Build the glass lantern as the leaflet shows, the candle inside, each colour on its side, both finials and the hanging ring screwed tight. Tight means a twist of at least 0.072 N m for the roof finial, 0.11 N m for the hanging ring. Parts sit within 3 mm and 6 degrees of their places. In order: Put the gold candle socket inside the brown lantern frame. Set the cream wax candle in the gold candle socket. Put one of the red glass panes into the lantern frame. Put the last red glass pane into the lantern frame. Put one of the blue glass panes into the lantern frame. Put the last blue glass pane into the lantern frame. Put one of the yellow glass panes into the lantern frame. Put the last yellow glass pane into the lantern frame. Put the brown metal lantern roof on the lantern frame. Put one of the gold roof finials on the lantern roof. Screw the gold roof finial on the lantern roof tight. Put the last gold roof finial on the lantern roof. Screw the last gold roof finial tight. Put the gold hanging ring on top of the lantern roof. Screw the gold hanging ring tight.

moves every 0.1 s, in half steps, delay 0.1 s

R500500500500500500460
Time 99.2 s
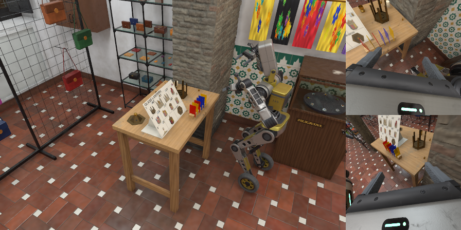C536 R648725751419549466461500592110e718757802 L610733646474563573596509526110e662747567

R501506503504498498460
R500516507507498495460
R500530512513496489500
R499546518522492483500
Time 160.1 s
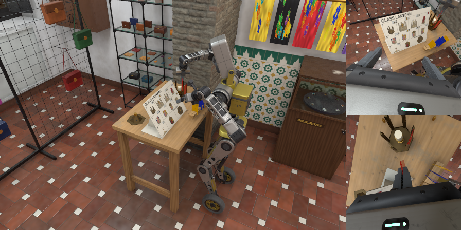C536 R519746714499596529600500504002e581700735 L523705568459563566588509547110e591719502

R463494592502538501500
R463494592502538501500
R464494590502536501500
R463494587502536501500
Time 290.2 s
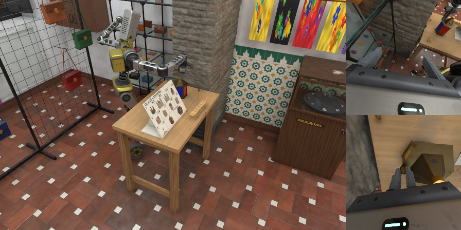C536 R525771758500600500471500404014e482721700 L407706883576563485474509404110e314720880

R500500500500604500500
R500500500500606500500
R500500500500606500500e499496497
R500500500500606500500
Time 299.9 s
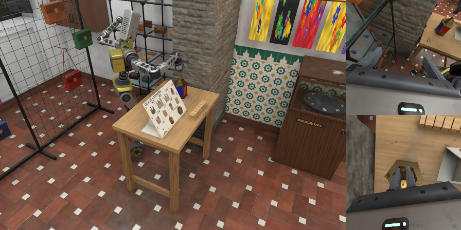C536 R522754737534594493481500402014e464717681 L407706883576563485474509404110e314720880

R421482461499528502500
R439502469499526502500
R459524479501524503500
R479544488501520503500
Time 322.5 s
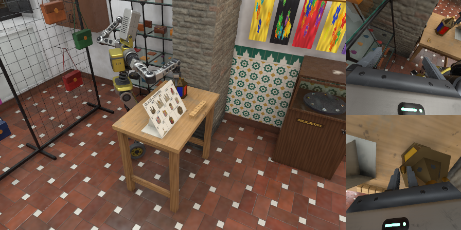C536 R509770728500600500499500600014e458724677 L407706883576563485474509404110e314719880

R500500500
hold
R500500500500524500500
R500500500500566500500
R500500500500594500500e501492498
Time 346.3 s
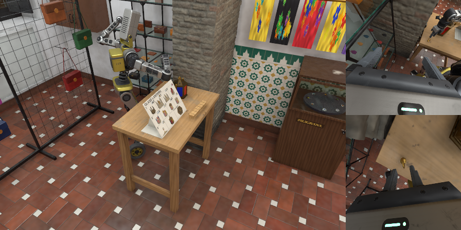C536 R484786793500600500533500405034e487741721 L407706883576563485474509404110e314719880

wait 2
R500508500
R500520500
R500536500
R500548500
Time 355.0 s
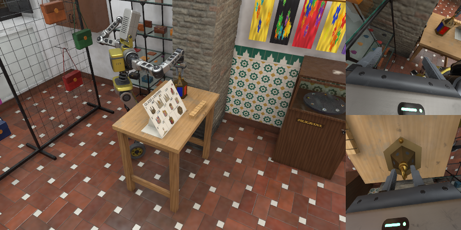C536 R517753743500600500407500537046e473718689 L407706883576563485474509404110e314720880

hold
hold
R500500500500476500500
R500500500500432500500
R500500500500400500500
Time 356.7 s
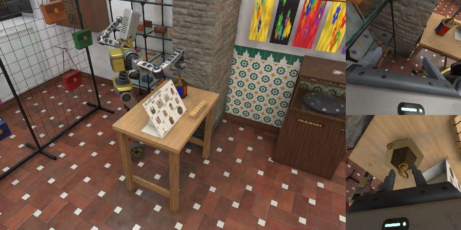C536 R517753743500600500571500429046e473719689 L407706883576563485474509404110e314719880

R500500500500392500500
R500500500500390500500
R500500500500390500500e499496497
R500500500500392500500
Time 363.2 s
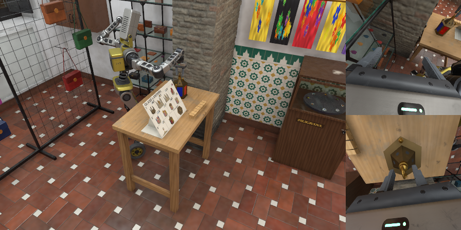C536 R517753743500600500407500536046e473718689 L407706883576563485474509404110e313719879

R500500500500400500500
R500500500500392500500
R498500499500392500500
R500500500498390499500e500494500 Le499500502
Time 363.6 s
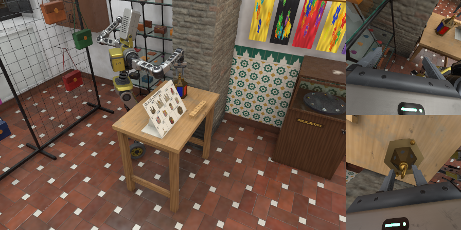C536 R517753743500600500407500464046e473719689 L407706883576563485474509404110e313719879

R500500500498390499500
R500500500500392500500
R500502500500392500500
R500500500500390500500
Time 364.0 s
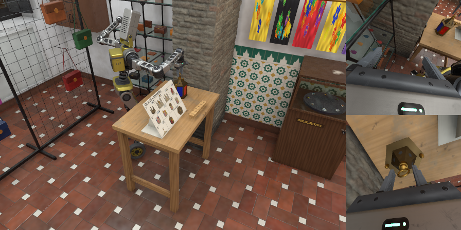C536 R517753743500600500464500407046e473718689 L407706883576563485474509404110e313719879

R500498500500390500500
R500500500500392500500
R500502500500392500500
R500500500500390500500
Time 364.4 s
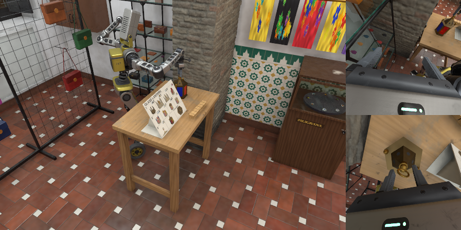C536 R517753743500600500545500411046e473719689 L407706883576563485474509404110e313719879

R500500500500390500500e498494499 Le499500502
R500500500500390500500
R500498500500392500500
R500500500500392500500
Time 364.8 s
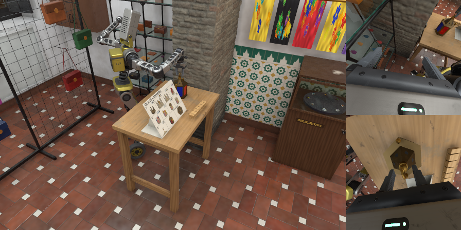C536 R517753743500600500593500464046e473718689 L407706883576563485474509404110e313719879

R500500500500390500500
R500500500500390500500
R500500500500392500500
R500500500500392500500
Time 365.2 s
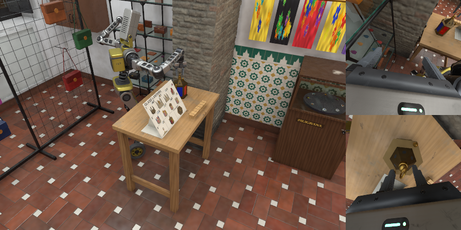C536 R517753743500600500584500554046e473719689 L407706883576563485474509404110e313719879

R500500500500390500500
R500500500500390500500e501496498
R500500500500392500500
R500500500500392500500
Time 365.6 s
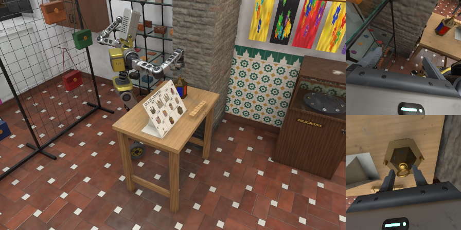C536 R517753743500600500527500596046e473719689 L407706883576563485474509404110e313719879

R500500500500390500500
R500500500500390500500
R500500500498416499500
R500500500498460499500
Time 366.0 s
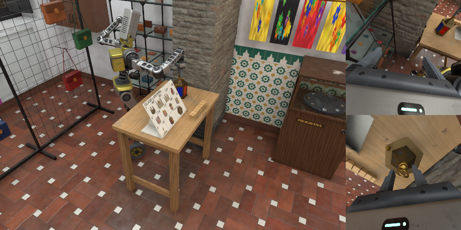C536 R517753743500600501447500585046e473719689 L407706883576563485474509404110e313719879

hold
hold
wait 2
R500502500
hold
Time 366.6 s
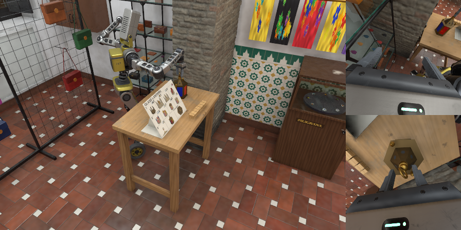C536 R517753743500600500433500574046e473720690 L407706883576563485474509404110e313719879

hold
hold
R500500500500500500460
R500500500500500500460
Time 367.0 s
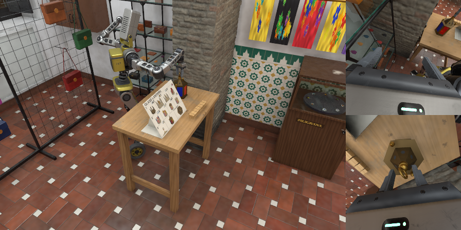C536 R517753743500600500433500574032e473720690 L407706883576563485474509404110e313719879

R500500500500500500468
hold
hold
hold
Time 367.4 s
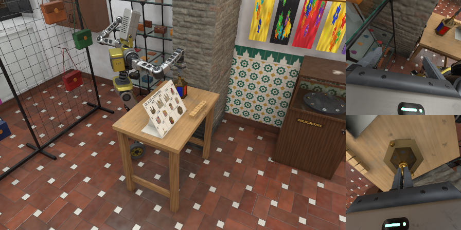C536 R517753743500600500433500574005e473720690 L407706883576563485474509404110e313719879

R500500500500524500500
R500500500500570500500
R500500500500600500500e501494498
R500500500500608500500
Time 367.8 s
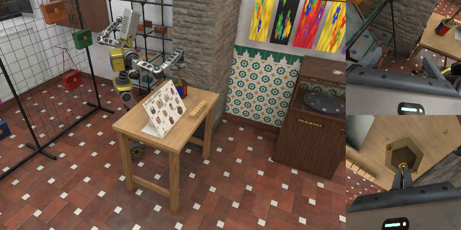C536 R517753743500600500462500593005e473720690 L407706883576563485474509404110e313719879

R500500500500608500500
R500500500500608500500
R500500500500608500500
R500500500500610500500
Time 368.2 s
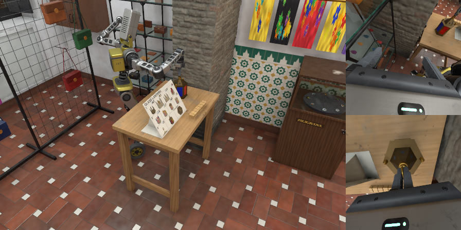C536 R517753743500600500543500590005e473719689 L407706883576563485474509404110e313719879

R500500500500610500500
R500500500500608500500e498494499 Le499500502
R500500500500608500500
R500500500500610500500
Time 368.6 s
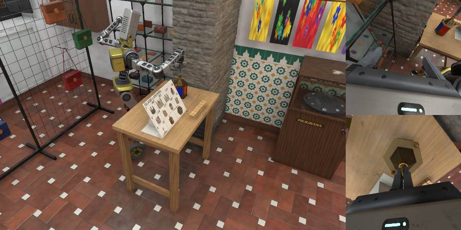C536 R517753743500600500596500529005e473719689 L407706883576563485474509404110e313719879

R502500501500610500500
R502500501500608500500
R502500501500608500500
R502500501500610500500
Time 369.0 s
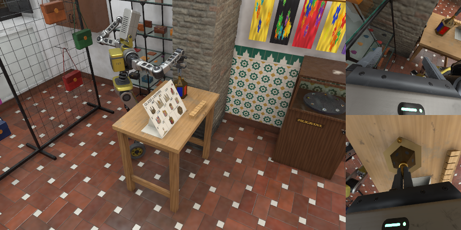C536 R517753743500600500580500441005e473719689 L407706883576563485474509404110e313719879

R502500501500610500500e498494499 Le499500502
R502500501500608500500
R502500501500608500500
R502500501500610500500
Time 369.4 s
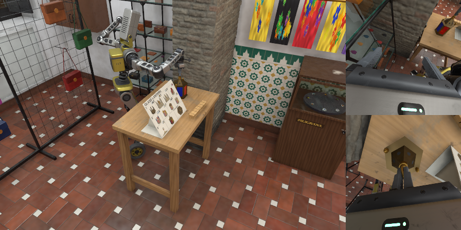C536 R517753743500600500510500401005e473719689 L407706883576563485474509404110e313719879

R502500501500610500500
R502500501500610500500
R502500501500608500500
R502500501500608500500e498494499 Le499500502
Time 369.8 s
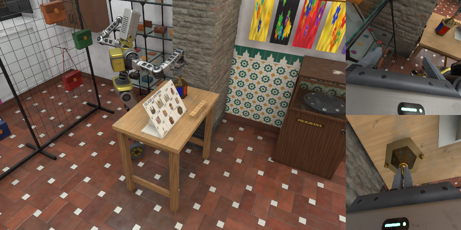C536 R517753743500600500433500426005e473719689 L407706883576563485474509404110e313719879

R500500500500610500500
R501500498500610500500
R501500498500608500500
R500500500500608500500
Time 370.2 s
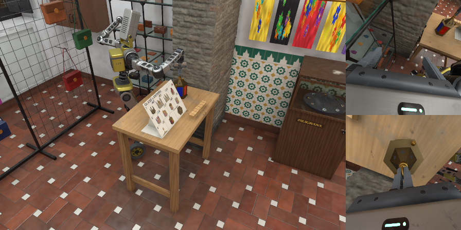C536 R517753743500600500400500499005e473718689 L407706883576563485474509404110e313719879

R500498500500584500500
R500498500500540500500
hold
R500498500500502500500
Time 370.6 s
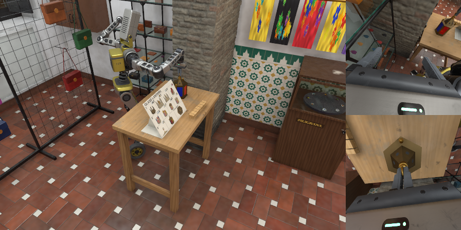C536 R517753743500600500407500537005e473718689 L407706883576563485474509404110e313719879

hold
hold
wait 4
R500496500500500500540
R500496500500500500540
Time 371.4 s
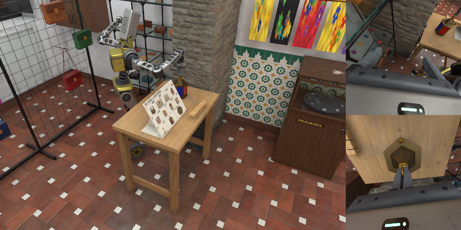C536 R517753743500600500407500537006e473718689 L407706883576563485474509404110e313719879

R500498500500500500527
R500502500
R500502500500474500500
R500502500500430500500
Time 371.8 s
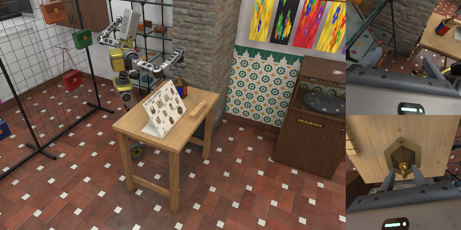C536 R517753743500600500406500535046e473718689 L407706883576563485474509404110e313719879

R500500500500402500500e499496502
R500500500500392500500
R500500500500390500500
R500500500500392500500
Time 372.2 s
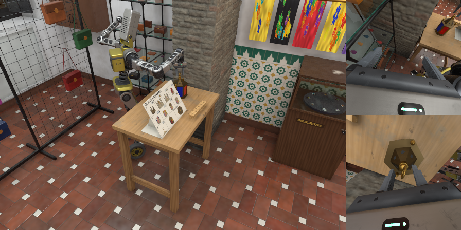C536 R517753743500600500404500473046e473718689 L407706883576563485474509404110e313719879

R500500500500392500500
R500500500500390500500
R500500500500390500500
R500500500500392500500e497496501
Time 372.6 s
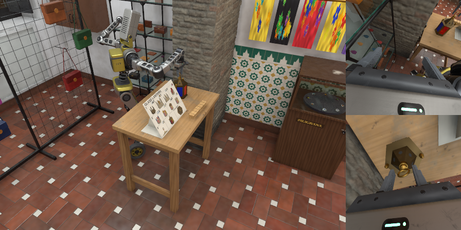C536 R517753743499600500465500406046e473719690 L407706883576563485474509404110e313719879

R500500500501392498500
R500498500501390498500
R500500500500390500500
R500500500500392500500
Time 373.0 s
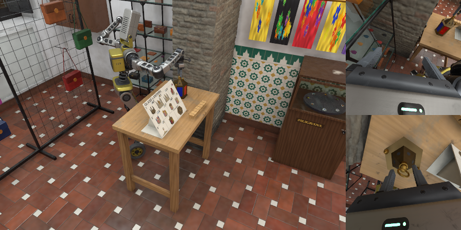C536 R517753743500600500546500411046e473719689 L407706883576563485474509404110e313719879

R500500500500392500500
R500500500500390500500
R500500500500390500500e497496501
R500500500500392500500
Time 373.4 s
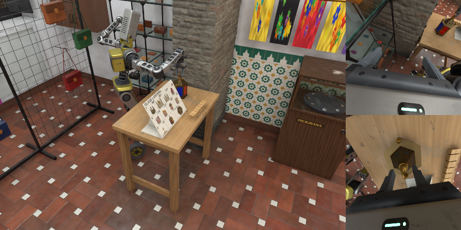C536 R517753743500600500593500464046e473719690 L407706883576563485474509404110e313719879

R500500500500392500500
R500502500500392500500
R500500500500390500500
R500500500500390500500
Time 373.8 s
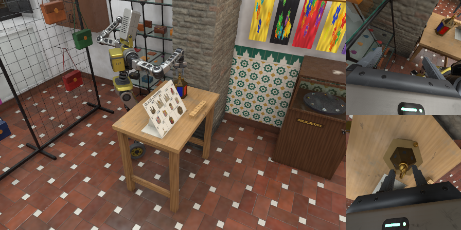C536 R517753743500600500584500554046e473719689 L407706883576563485474509404110e313719879

R500500500500392500500
R500500500500392500500e501496498
R500500500500390500500
R500498500500390500500
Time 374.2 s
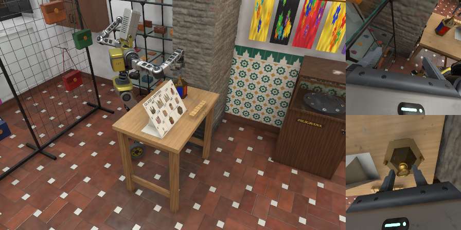C536 R517753743500600500517500599046e473719689 L407706883576563485474509404110e313719879

R500500500500392500500
R500500500500392500500
R500500500500416500500
R500500500500460500500
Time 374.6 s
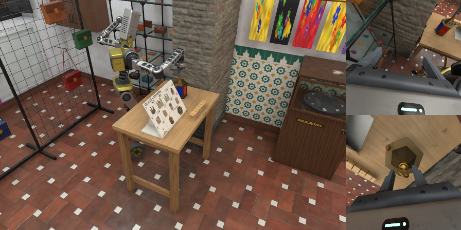C536 R517753743500600500440500580046e473720689 L407706883576563485474509404110e313719879

hold
hold
hold
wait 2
R500502500
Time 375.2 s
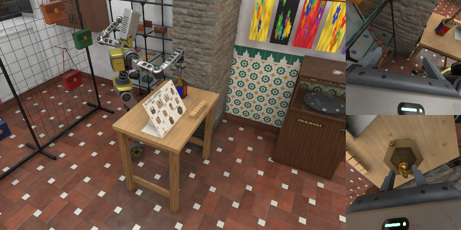C536 R517753743500600500433500574046e473720689 L407706883576563485474509404110e313719879

hold
hold
hold
R500500500500500500460
R500500500500500500460
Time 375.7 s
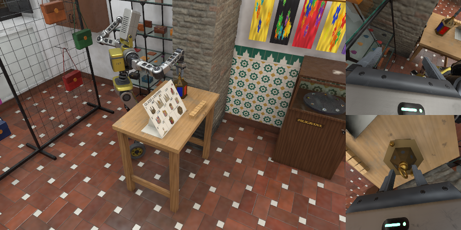C536 R517753743500600500433500574035e473720689 L407706883576563485474509404110e313719879

R500500500500500500465
hold
hold
hold
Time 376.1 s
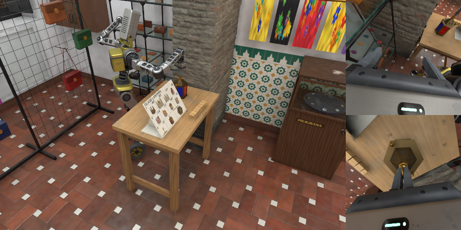C536 R517753743500600500433500574005e473720689 L407706883576563485474509404110e313719879

R500500500500524500500
R500500500500568500500
R500500500500598500500e501494498
R500500500500608500500
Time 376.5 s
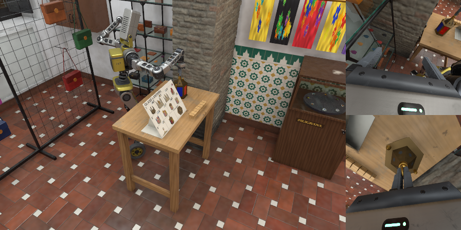C536 R517753743500600500471500596005e473719689 L407706883576563485474509404110e313719879

R500500500500610500500
R500500500500608500500
R500500500500608500500
R500500500500610500500
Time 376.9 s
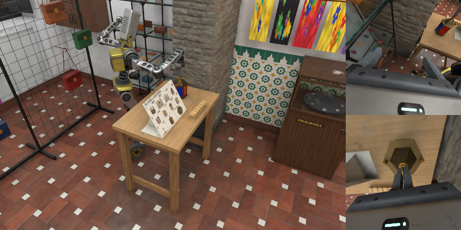C536 R517753743500600500551500586005e473719689 L407706883576563485474509404110e313719879

R500500500500610500500
R500500500500608500500e498494499 Le499500502
R500500500500608500500
R500500500500610500500
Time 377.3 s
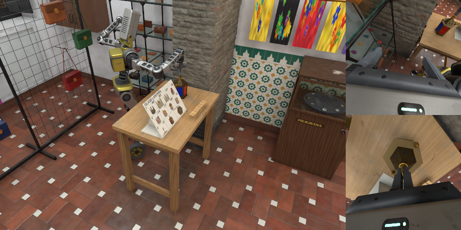C536 R517753743500600500598500520005e473719689 L407706883576563485474509404110e313719879

R500500500500610500500
R500500500500608500500
R502500501500608500500
R502500501500610500500
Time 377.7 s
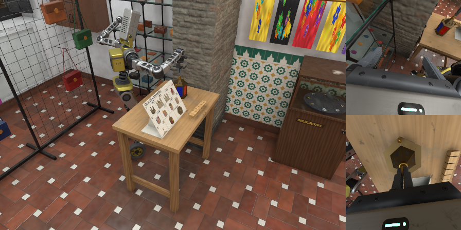C536 R517753743500600500581500441005e473719689 L407706883576563485474509404110e313719879

R502500501500610500500e498494499 Le499500502
R502500501500610500500
R502500501500610500500
R502500501500608500500
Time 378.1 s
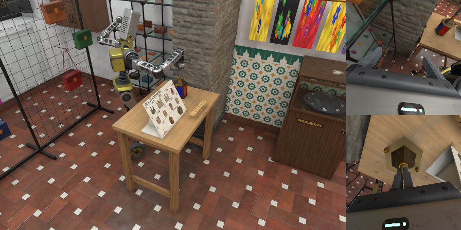C536 R517753743500600500510500400005e473719689 L407706883576563485474509404110e313719879

R502500501500608500500
R502500501500610500500
R500500500500610500500
R500500500500608500500e498494499 Le499500502
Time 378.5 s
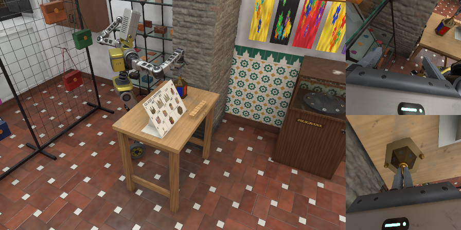C536 R517753743500600500433500426005e473719689 L407706883576563485474509404110e313719879

R500498500500608500500
R500498500500610500500
R500498500500610500500
R500498500500608500500
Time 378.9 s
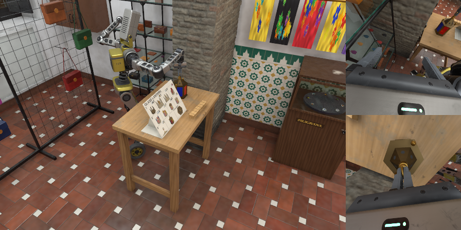C536 R517753743500600500400500500005e473718689 L407706883576563485474509404110e313719879

R500498500500584500500
R500498500500540500500
R500498500500510500500
hold
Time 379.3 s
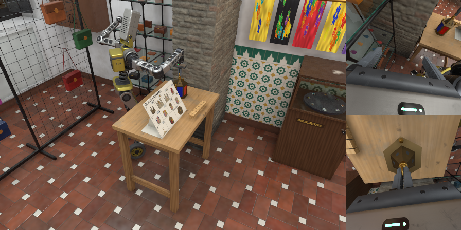C536 R517753743500600500407500537005e473719689 L407706883576563485474509404110e313719879

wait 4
R500496500
hold
hold
R500496500500500500540
R500496500500500500540
R500500500500500500524
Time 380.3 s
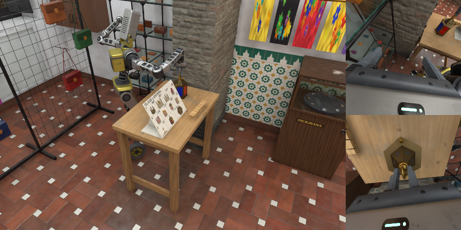C536 R517753743500600500407500537038e473718689 L407705883576563485474509404110e313719879

R500502500
R500502500500476500500
R500500500500430500500
R500500500500400500500e497494501
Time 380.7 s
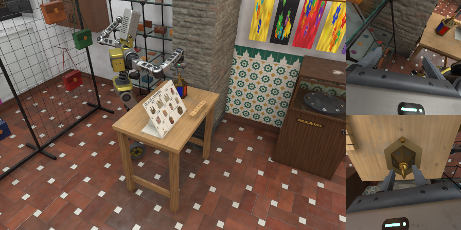C536 R517753743500600500403500523046e473718689 L407706883576563485474509404110e313719879

R500500500500392500500
R498500499498392499500
R498500499498392499500
R500500500500392500500
